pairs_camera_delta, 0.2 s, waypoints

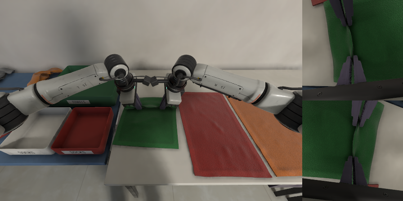R 56 27 591, -17 49 86, 0 -87 50, 4. L -60 26 591, 18 50 85, 0 86 -50, 7. Base. Head 0 46. Camera 1286, 0 -70 -72

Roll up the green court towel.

R: position x=+0 y=+0 z=+2 rotation rx=+2.5 ry=+0.0 rz=+0.0 grip=+3 | L: position x=+0 y=+0 z=+2 rotation rx=+2.5 ry=-0.4 rz=+0.3 grip=-3 | head pan=+0.0 tilt=-0.1
